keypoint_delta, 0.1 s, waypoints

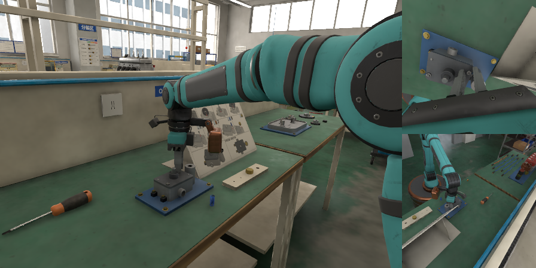R -57 318 704, 0 100 0, 10 0 100, 19. Camera 390, 1 28 96, 100 -4 0

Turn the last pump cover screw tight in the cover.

R500500501530499514471499483
